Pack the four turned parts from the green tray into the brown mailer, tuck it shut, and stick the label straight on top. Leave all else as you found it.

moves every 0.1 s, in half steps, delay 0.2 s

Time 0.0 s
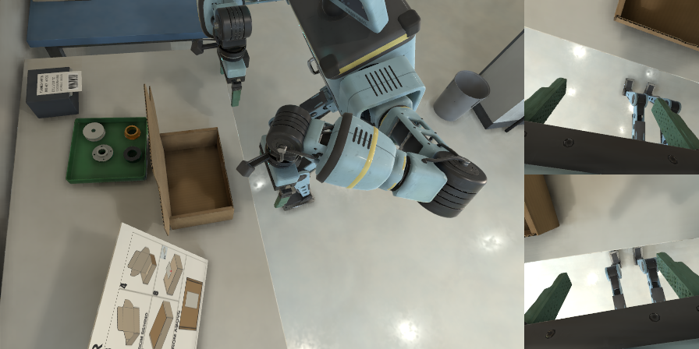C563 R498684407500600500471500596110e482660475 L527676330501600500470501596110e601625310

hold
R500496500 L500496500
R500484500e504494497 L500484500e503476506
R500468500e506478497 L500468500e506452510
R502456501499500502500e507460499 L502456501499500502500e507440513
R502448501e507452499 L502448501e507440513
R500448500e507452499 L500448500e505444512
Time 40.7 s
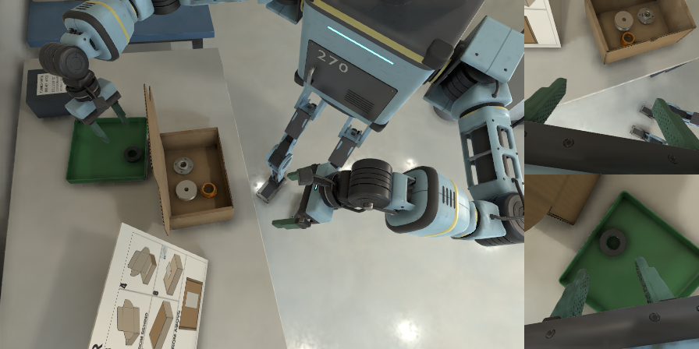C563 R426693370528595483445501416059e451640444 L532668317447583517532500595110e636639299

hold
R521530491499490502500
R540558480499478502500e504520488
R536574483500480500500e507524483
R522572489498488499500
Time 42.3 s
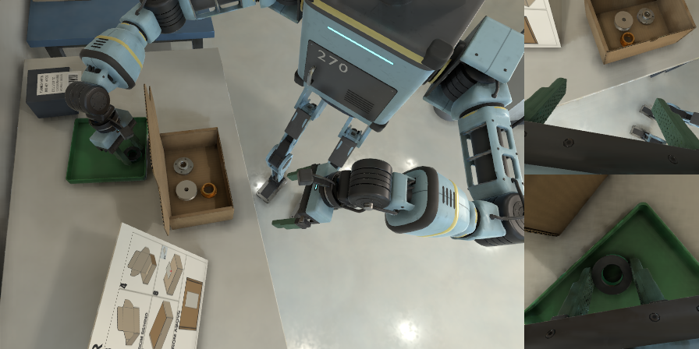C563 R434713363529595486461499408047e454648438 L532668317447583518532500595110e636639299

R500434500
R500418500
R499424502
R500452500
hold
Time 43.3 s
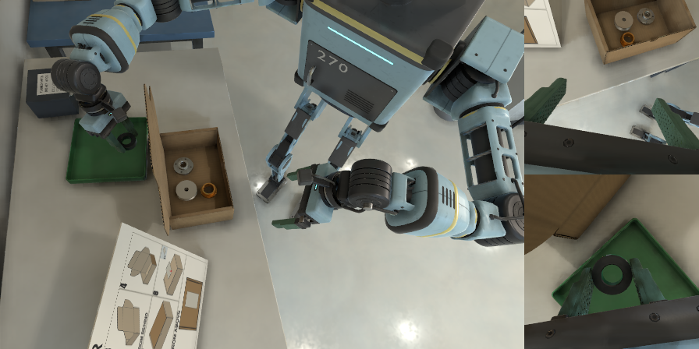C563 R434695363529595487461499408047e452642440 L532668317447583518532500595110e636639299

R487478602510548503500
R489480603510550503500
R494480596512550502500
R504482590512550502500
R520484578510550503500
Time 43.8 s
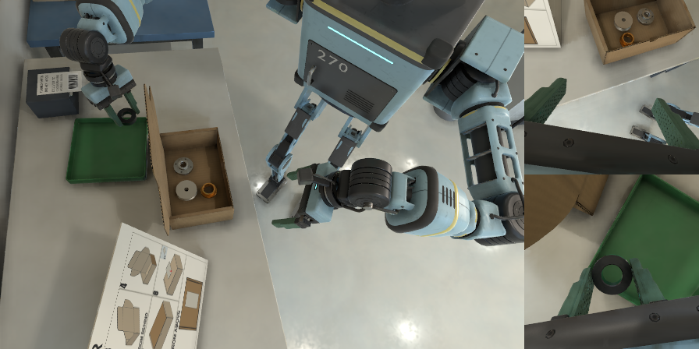C563 R431692383521596485432504427047e451637462 L532668317447583518532500595110e636639299

R535486566510550503500
R557490550508550502500
R573494534507550504500
R582494516505550503500
R585496497504550502500
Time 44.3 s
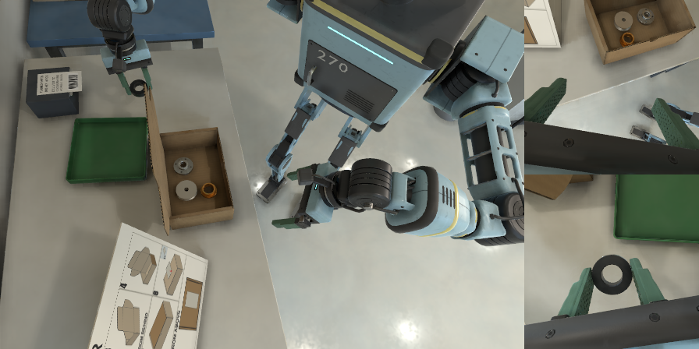C563 R439688403511598486406506467047e456631484 L532668317447583518532500595110e636639299

R581498479503552504500
R573498460501552503500
R563498441499552502500e475512437
R555498425498552504500e470518416
R551496416495550504500e473524397
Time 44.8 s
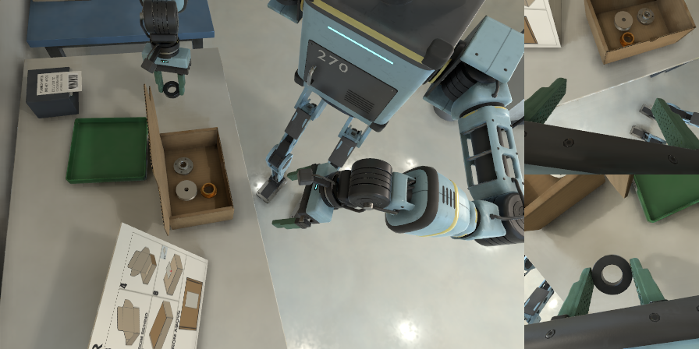C563 R460687401500599486401502514047e457631486 L532668317447583518532500595110e636639299

R549500411496550503500e478526387
R548500410496552503500e486524377
R548498410495552504500e496520376
R548500410495552504500e505520374
R546504413495550504500e516518380
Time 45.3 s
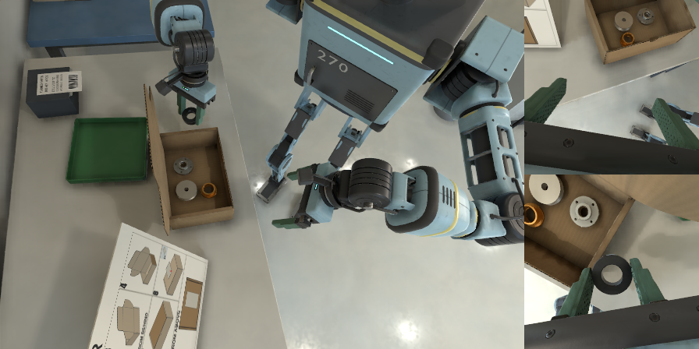C563 R475687379490598485419500558047e451637457 L532667317447583517532500595110e636639299

R532538431496538503500e521528409
R516570452496526503500e520538445
R501598476497514501500e516546479
R492602494e511544501
R493580501
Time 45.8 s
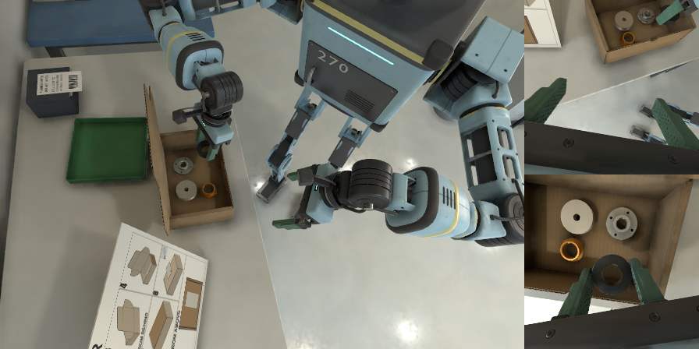C563 R485695358481598488447500585047e455644430 L532668317447583518532500595110e636639299

R496550503
R499522502
hold
hold
R500500500502500501514
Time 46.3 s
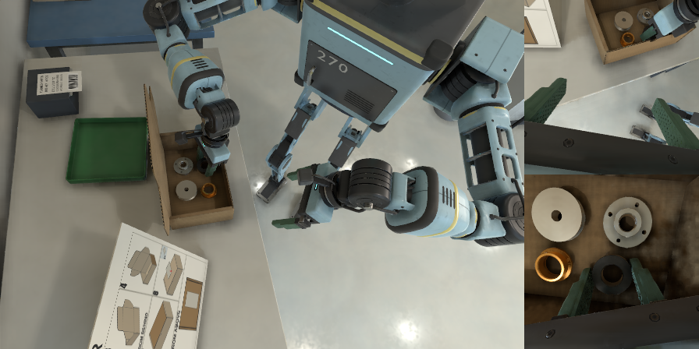C563 R484713357481597488449501586047e457652431 L532668317447583518532500595110e636639299

R500500500502500501510
hold
hold
R500494500
R504458502
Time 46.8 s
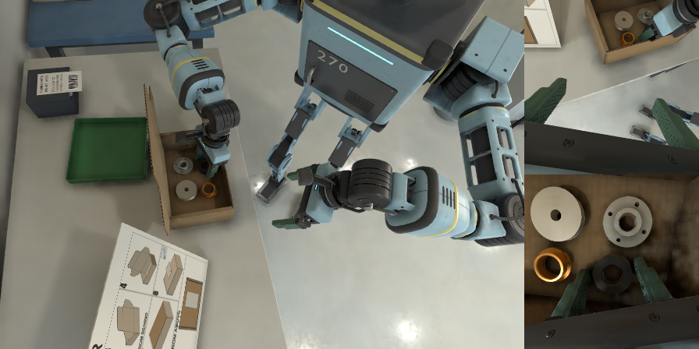C563 R484713357480597488449500586057e457652430 L532668317447583518532500595110e636639299

R506418501
R508402502e491454495
R511402506500496500500e491452495
R509406514500484500500e490454506
R508414524501472498500
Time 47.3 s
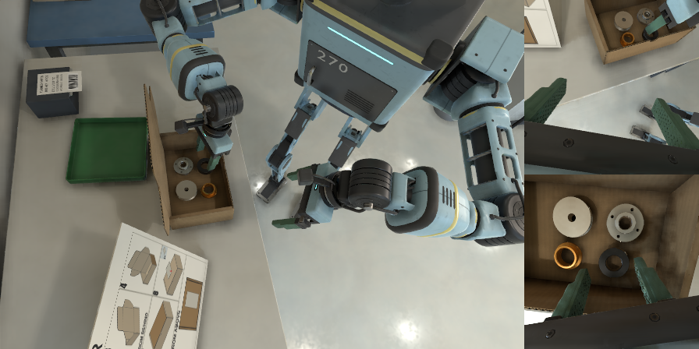C563 R485698358481597488449500586057e455646430 L532668317447583518532500595110e636639299

R506426531501462498500
R506444531500460500500
R503468520500474500500
R501490507502490501500
hold
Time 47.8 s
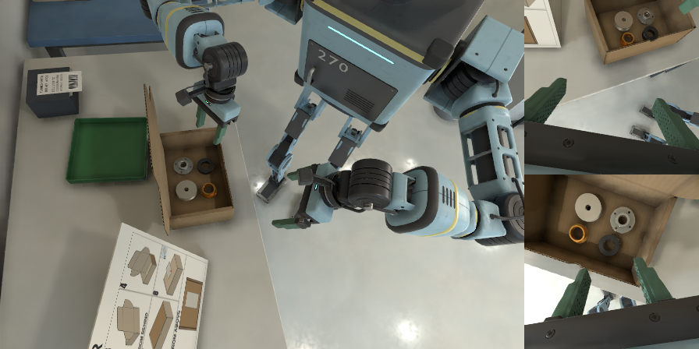C563 R487677364485597483428501569057e452636436 L532668317447583518532500595110e636639299

hold
hold
hold
B500501497
B499503488
B499507476
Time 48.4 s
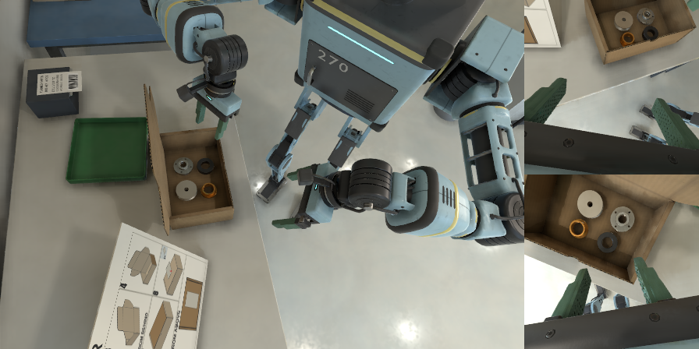C563 R487675365485597483425500566057e452635436 L532668317447583518532500595110e636639299

B499511463
B499514452
B498516443
B498518435
B498520429
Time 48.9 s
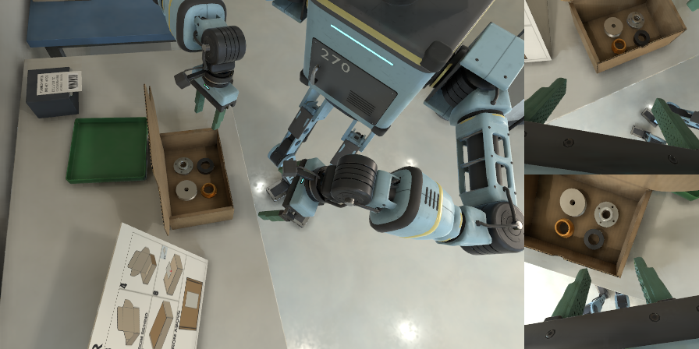C563 R485676374483597485432500574057e458635449 L524668322449583523542500591110e626639293

B498522425
B499522424
B499522425
R498500499 B498521428
B498519433
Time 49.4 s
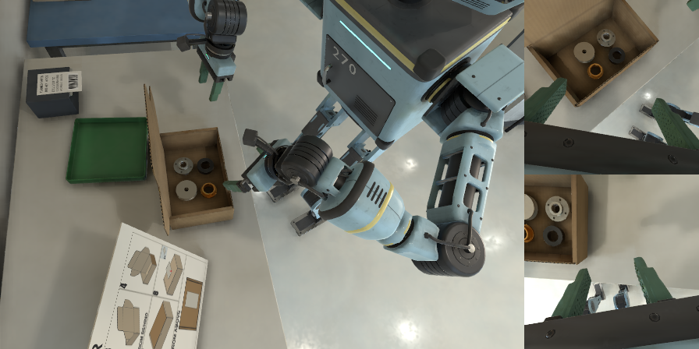C563 R484675398480597490454500589057e478635478 L508668338457583536564500577110e599639283

B499517440
B499514449
B499511460
B499508472
B499504484
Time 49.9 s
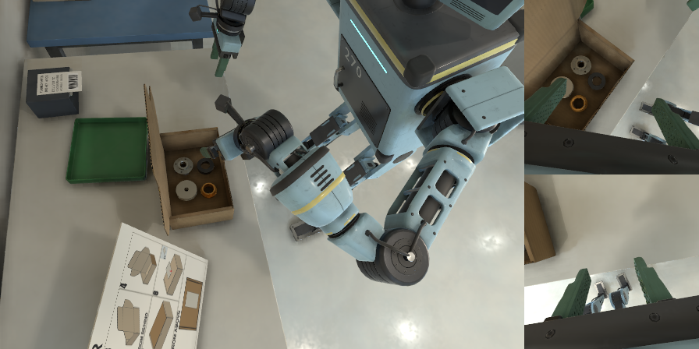C563 R489675420478597495477500597057e502635498 L498668355467583545581500559110e572639280

hold
hold
hold
hold
hold
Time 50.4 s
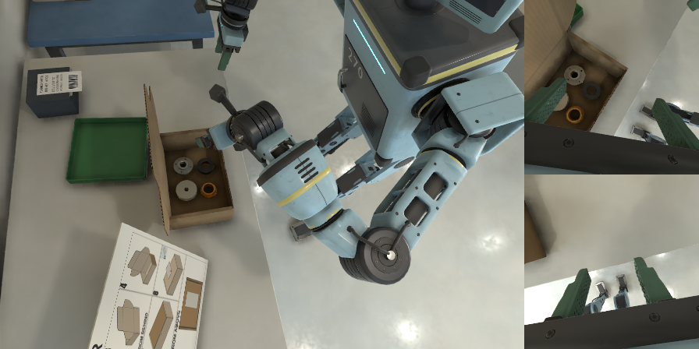C563 R491675425478597496483500598057e508635502 L496668359470583547584500554110e566639280

hold
hold
R481496485493480505500 L496488457496502498490
R461492471486462509493 L493476415491504495479
R452490466485454510500 L490470395489504494500
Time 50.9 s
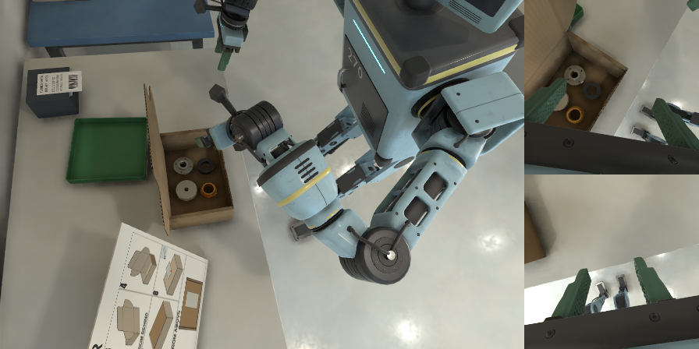C563 R490675424477597495481500598057e508635502 L496668359470583547584500554110e566639280

R452490466485454510500 L491474398489504494486
R454490467483454511500 L491474398489504494500
R454490467483454511495 L490472400489506494489e513472489
R456490468483454511500 L487474400489506494500e506470494
R457490466483454511500 L480474401489504494488e495472502
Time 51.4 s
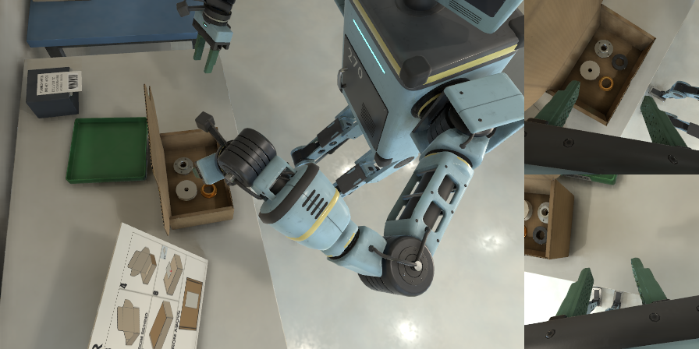C563 R478673415476593471441510580045e509637504 L493660331476589539586501551072e572634275

R457490466485454510500 L461480411489504492500e471476521
R459488467485456510494 L442486426488504493490e448472538
R461490471485460510500 L430494449489504494500e438470553
R467494476486464509500 L426500468491504495500
R467490476486464509500 L437502483490502497500
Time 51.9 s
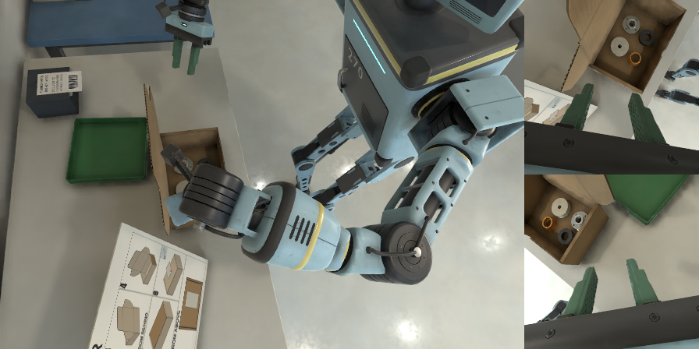C563 R467670406483586451415512551039e508639502 L485654309483593532588500547046e567626278

R465490472485458510500 L467504494
R462488469485456512495 L489502499497500501500
R463490467485454512500
R460490468485454512500
R459490471485454512500
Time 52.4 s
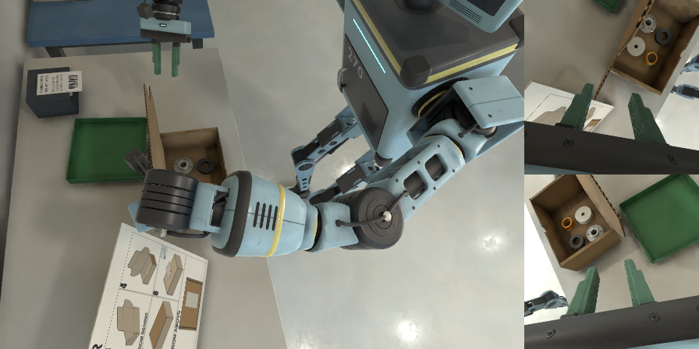C563 R457667398500576435401508509034e505642493 L473654303486595528590500545046e556622290

R466490478486462509500
R484494487493480505500
hold
L502498501
hold
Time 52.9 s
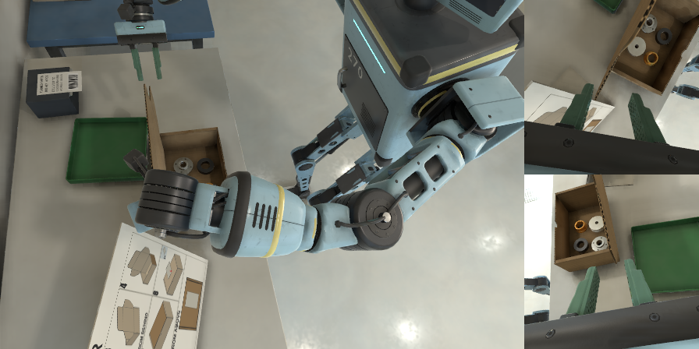C563 R449665392516569430402501478034e501642476 L473655303486595528589500545046e556622290

R498502499500500500500
hold
R501512485
R501528469 L500502500
R502538458e498510474 L493532505
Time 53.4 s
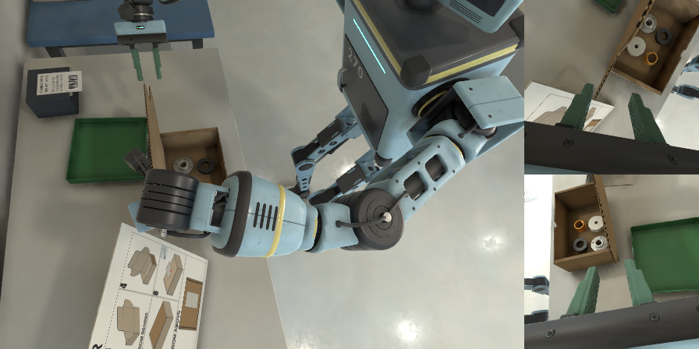C563 R449665392516569430402500478034e501642476 L473654304486595528589500545046e556622290

R505538457 L487568511
R506536463 L488572514
R507530470 L492548511500498500500
R506518480 L495526509
hold
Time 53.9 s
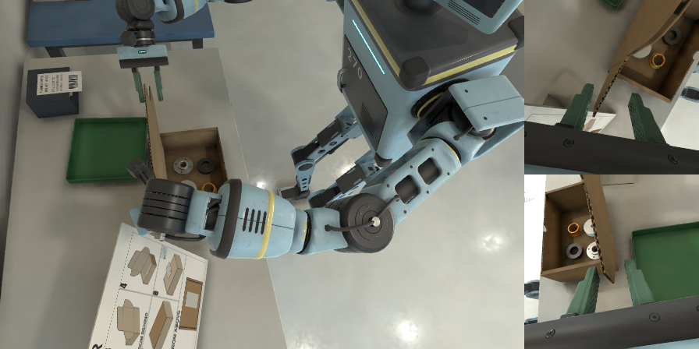C563 R450675382516569430402500478034e500646469 L471666306486595528589500545046e555628290

R500500500
R500500500500500500466 L500500500500500500460
L500500500500500500460
R500500500 L500500500500500500460
L500500500500500500472
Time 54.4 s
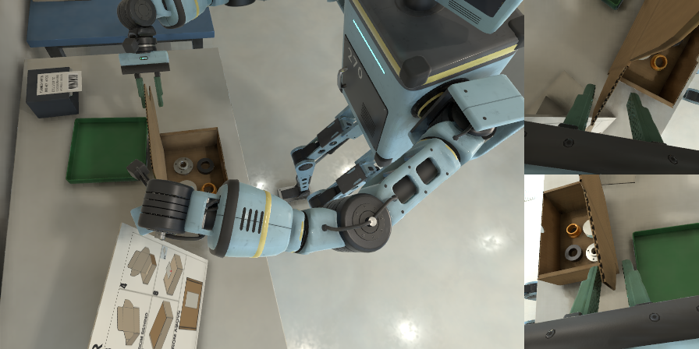C563 R451677380516569430402500478021e501647468 L470668307486595528589500545035e554629291

hold
hold
hold
hold
R505500503500516500500 L504500502498486499500
R512500504500532500500 L507500504498472499500
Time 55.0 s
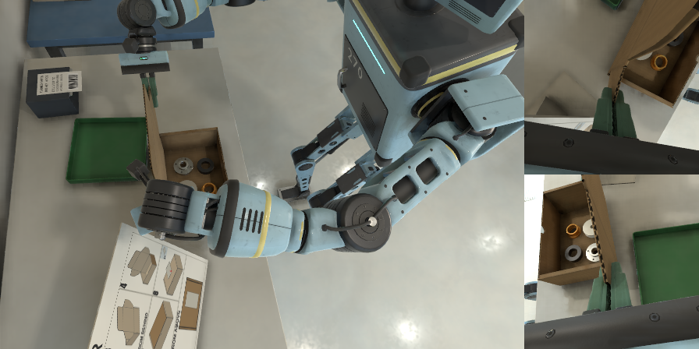C563 R451677380516570430402500478002e501647468 L470669307486595528589500545002e554629291

R517500502500538500500 L511500506500466500500e523500474
R518500500500538500500 L511500506501466498500e518498478
R518500500500538500500 L509500505499466497500e516498483
R517500498500538500500 L508500506499466497500
R517500498500538500500 L508500506499466497500
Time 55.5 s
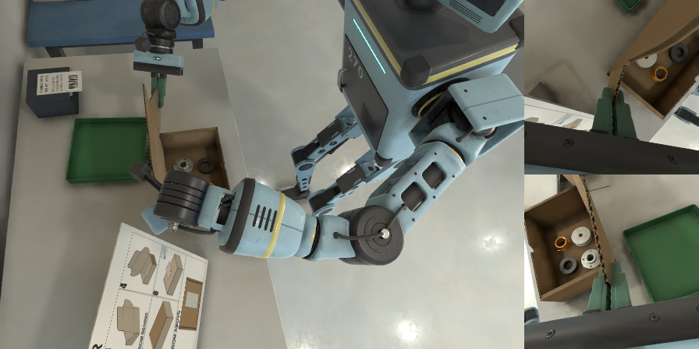C563 R454676380494569428400500508002e503649479 L472669308479595523575500566002e559630286

R515500497500538500500 L506500506499466497500
R516500495501538498500 L505500507500466496500
R514500494501538498500 L505500507502466496500
R514500491500538500500 L507500508501468498500
R514502491500540500500 L507500508501468498500
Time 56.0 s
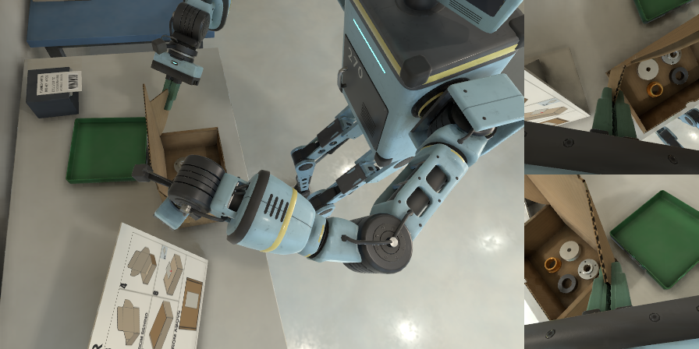C563 R458676379468569435410500544002e504649486 L474669310473595516551500586002e563631282

R512502490500540500500e494504472 L504500509501466498500
R510502489501538498500 L504500509501466498500
R511502488501538498500 L503500508502466496500
R511502488501538498500 L502500510502466496500e493490505
R509502487500538500500 L502500510501466498500
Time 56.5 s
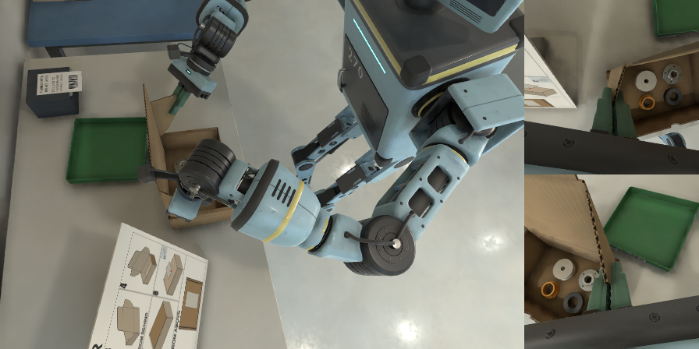C563 R462676376447569451432500573002e503650480 L475669313469595507522500598002e564630281

R509502487500538500500 L502500510501466498500
R507502486501538498500 L502500510502466496500
R506502485501538498500 L499500511502466496500
R504502484500538500500e501498435 L499500511501468498500
R506504485499536502500e504498441 L502502510502470501500
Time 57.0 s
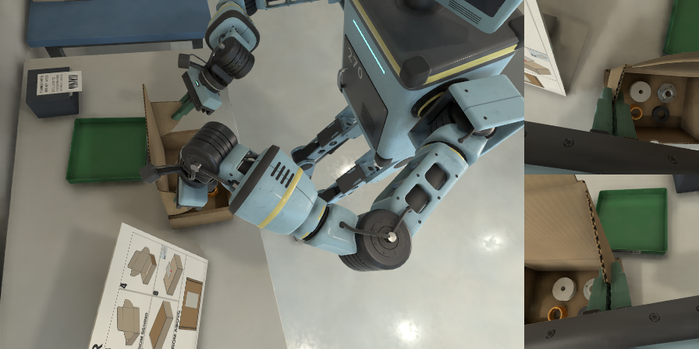C563 R464676373433569473463500593002e502653465 L475669315469595497490500600002e562629283

R511510492497522514500e507510470 L513506509500480513500
R516516499494508528500e508522502 L526512507495492527500
R520520504493500535500e508526515 L531516505494498533500
R520522506493498535500 L531518505494500533500
R516524504493498535500 L528522503494500533500
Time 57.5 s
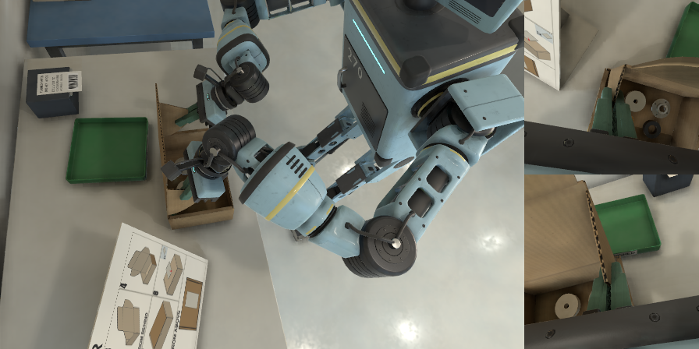C563 R467678371421560487484500599002e504655454 L478670318459590488473500596002e564630281

R516524504493498535500 L528524503491502534500
R513526505493498535500 L526526502491502534500
R513526505495496536500e510522503 L524530501490502531500
R511528506496496534500e509520500 L522532500490504531500
R509526505495498531500e511522497 L520530501490504528526
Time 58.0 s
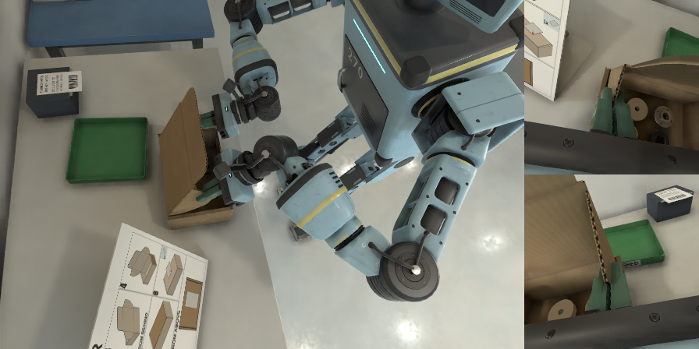C563 R471683372406529481481502598002e506663457 L486675319431570483475498597002e577638272

R507518504497500519500 L513522500493502517500
R504506502500500504500
hold
L506496501
L538476509e512482490
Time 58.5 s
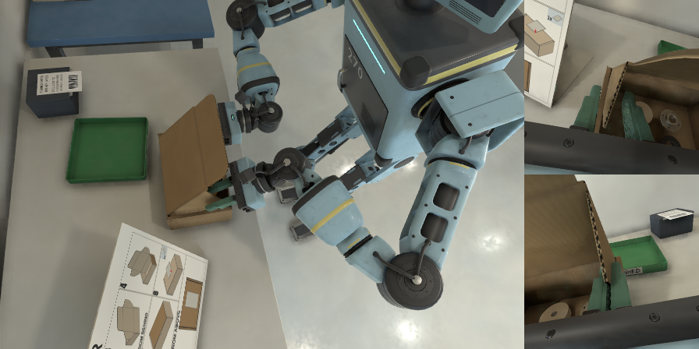C563 R473688373403506479479500598002e508666457 L490680320417552481478499598028e584646270

L570456510499500497500
L571462477489510487500
L556476441478520477500
L533480434474526473500
L514474448473530470504
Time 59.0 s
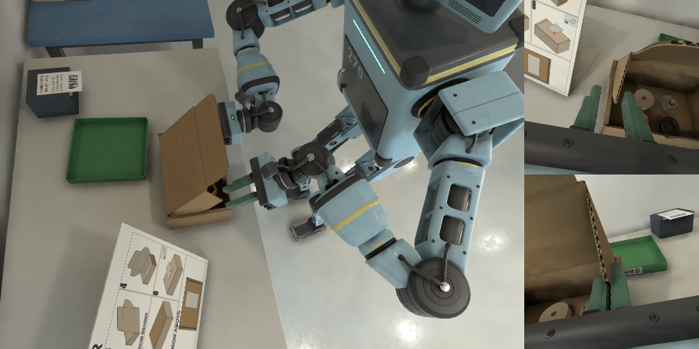C563 R473688373403506478478500598002e508666457 L501674319419555482481504598028e591640266

R500504500 L498464470475532471500
L488458485476534472505
L481454492477534470500e475456505
L480454496477534470504
L479454500476536472500
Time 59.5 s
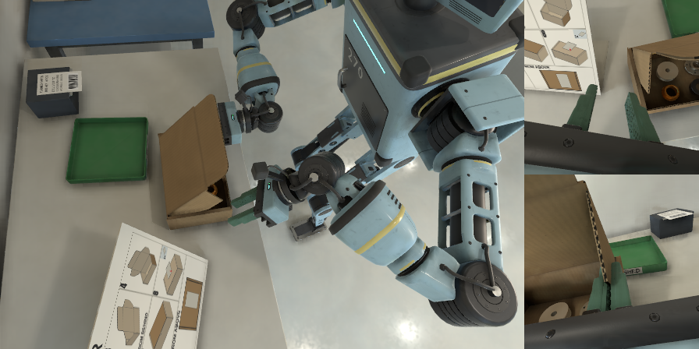C563 R473688373403506479479500598002e508666457 L504665307433573488516530594037e600629263

L478460504479536471506
L473462513481538472500
L470466523480538474505
L463472535482540475500
L458478550484540474508
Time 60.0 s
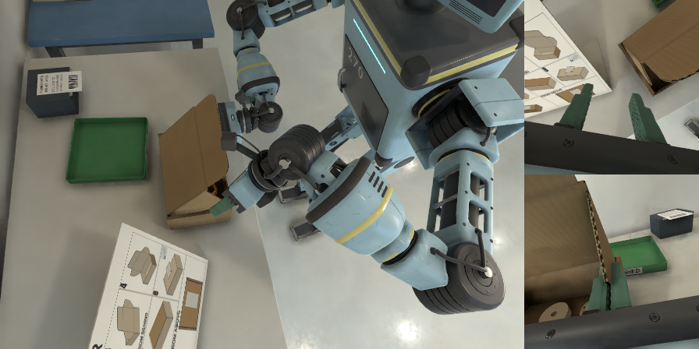C563 R473688373402506479479500598002e508666457 L498654308452587492555538574052e588619267

L454486566487540473500e415468562
L454490579489540474500
L460496589492538477500
R500502500 L467500600494536481500
L474506604495530484500
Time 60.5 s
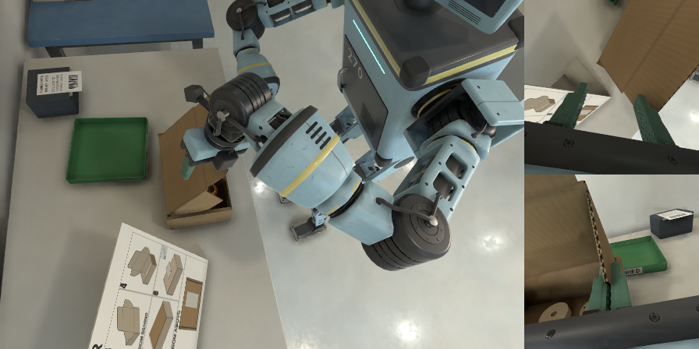C563 R473688373402506479479500598002e508667457 L486649325472596494586527543060e566611282

L480508598496524486500e448490577
L488504561497516492500
L496500520
L501502498502500501500
hold
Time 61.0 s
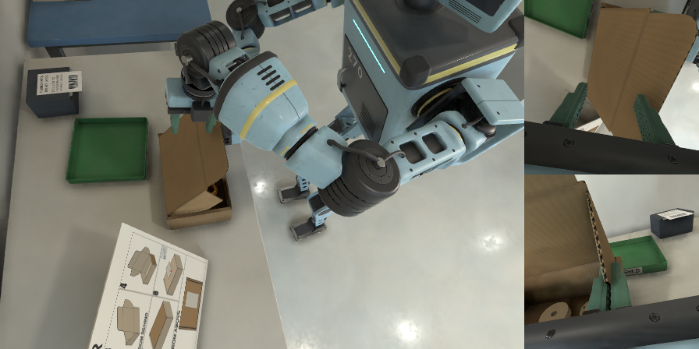C563 R473688373403506478478500598002e508666457 L480650347484599496596517521060e549609301

L501502498
L514512499
L528526494500502500506
L530532495499502502500
L522534500498500504507
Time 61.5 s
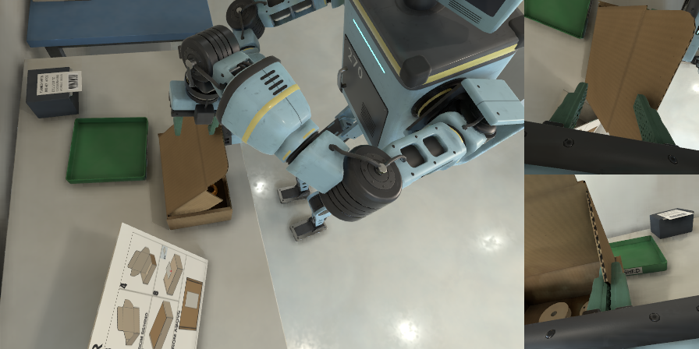C563 R473688373403506479479500598002e508666457 L483652346483599496596517522060e550609300

L515542501498500504500
L511548501498500504500
L509552500499500506500
L507554499498500508500
L498550499497500510500
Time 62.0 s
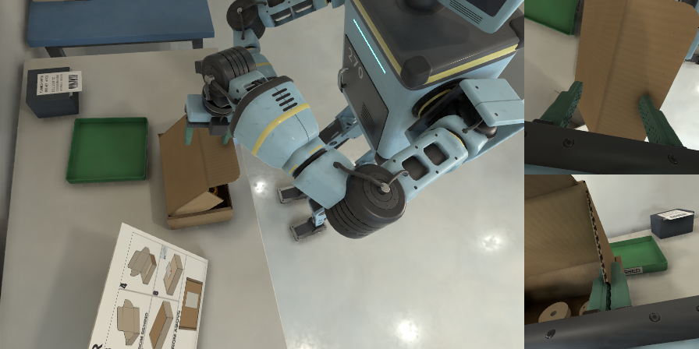C563 R474688373403506478478500598002e508667457 L488660347481598496596520521072e553614294

L488546496497500510495e503512495
L482540495497500510500e498512499
L479532493497500510484
L482530495498500508500
L484520496499500506500
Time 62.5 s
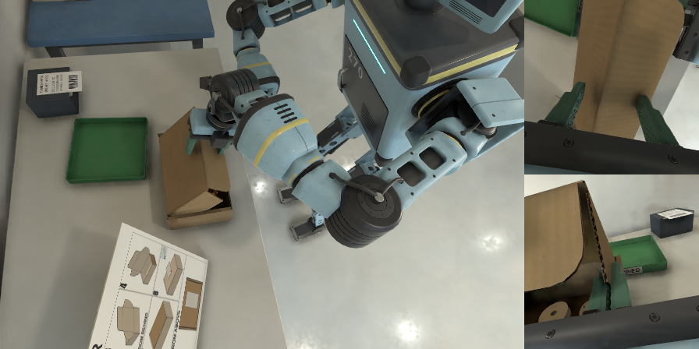C563 R474688373403507478478500598002e508667457 L487671346472596494594528521066e554619292

L490516497
hold
hold
hold
hold
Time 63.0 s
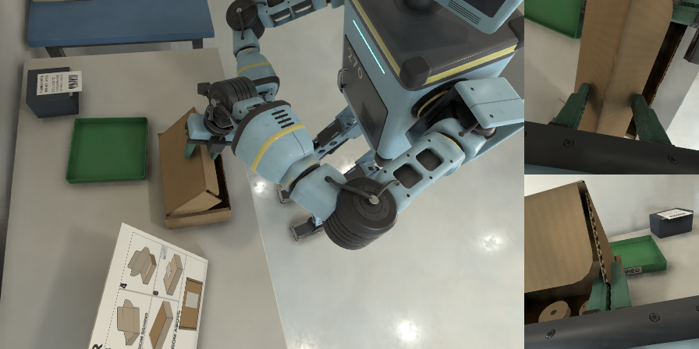C563 R473688373402507479479500598002e508667457 L484675346469595494593532520054e554621292

R500500500498500499520
hold
hold
R500502500
R513500505
R539498512
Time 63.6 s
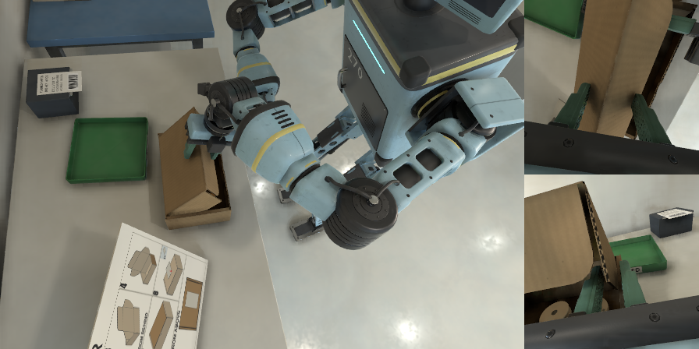C563 R474688373402507479479500598022e508667457 L484675346469595494593532520054e554621292

R557496516e505508503
R563496517e506508501
R544494537504500493500e500500525 L498506499499500502490
R510492571509500480500e489482571 L503510499499500502490
R476484589518496471500e481458601 L506518501497498505490
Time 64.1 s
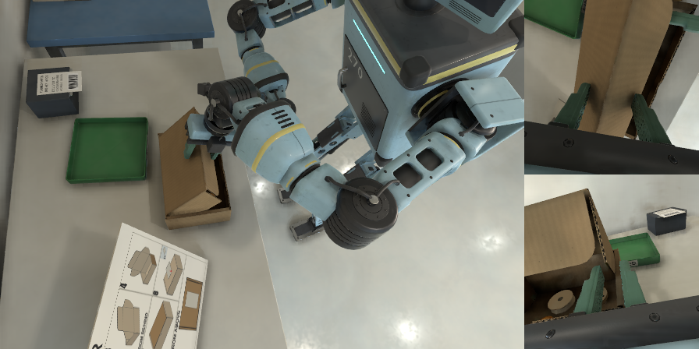C563 R484687376403507479479500598022e509669458 L484675346469595494593532520054e554621292

R457478581528492468500e481438605 L512522502496498512500
R450476564536488471504e483428588 L514528503497500514503
R446474546540484476500 L511528501498500517500
R441480539543482478500 L509530500497500519497
R434480535543482482500 L509530500495500518500
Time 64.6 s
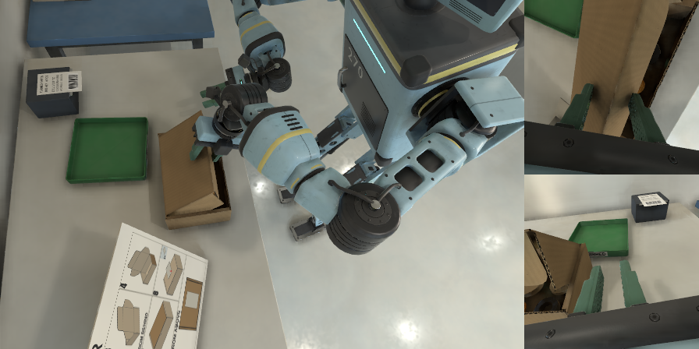C563 R479683396409534478472486595026e505656480 L486679346461592491590540519049e555623290

R429486532542480488500 L509532500496498516500
R422492531543478496500e499444527 L509532500496498516500
R415500528544478503500e499454515 L511526501497500510513
R408504524543476509500e499468506 L517518502501500498500
R408510519543474513500e497478501 L519510503504500488517
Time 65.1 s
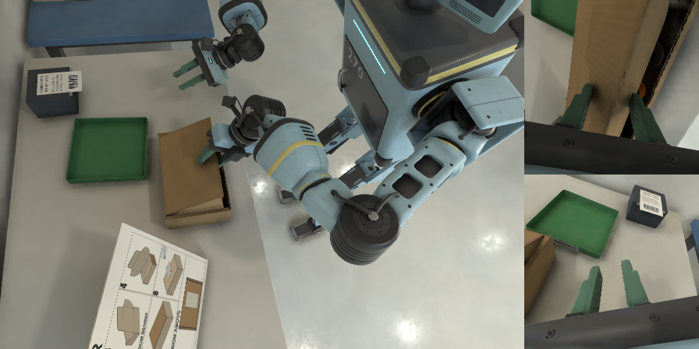C563 R461678405418554481453455576026e504639492 L489686347446583488581556517047e558628287

R407512519541474517500e497484494 L519508503505500478500
R407512517540474519500e495488488 L516512504504500475500
R408510515539474521500e494490486 L516524504504500475500
R408514515538474518500e492494480 L514536503505500478500
R407512514540474519500e492496476 L508534502504500484500
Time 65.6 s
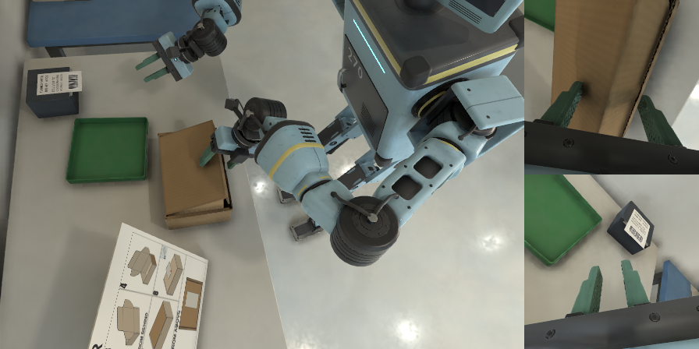C563 R435680410415550482447425540026e503633491 L494689348455589490587546519072e558628287

R408512512539474521500e492498469 L504534500503500490500
R409516513540474519500e490502463 L503534499
R431512511531480514500e492502469 L496524498500500500485
R469506504514490507500 L490508497
R494500499 L489502499499500497477
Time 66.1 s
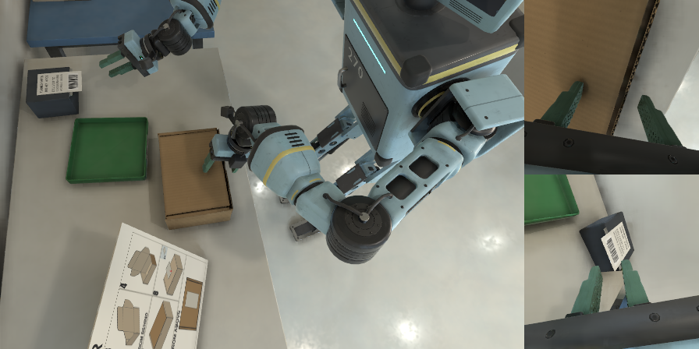C563 R410684414412542478457410497026e501632484 L496697348467594493592534520071e557632288

L488502498
L490504497
hold
L498496499501498498512
L506478501
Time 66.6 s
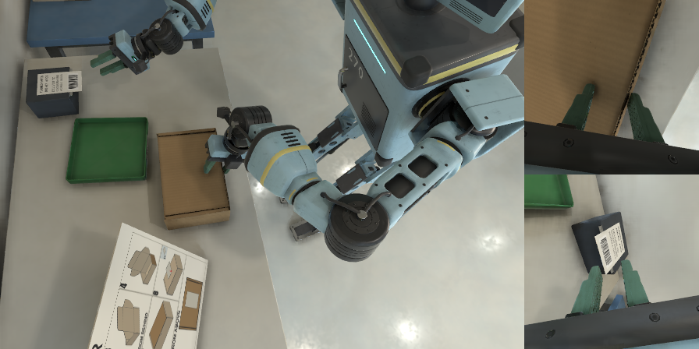C563 R406684415412541477461409490026e500632482 L493697348466594493592534519044e556632289

L507450499502500496500
L506426494504500488494
L499428472505500482489e509456491
L490450443503500481500
L482472418503500481494
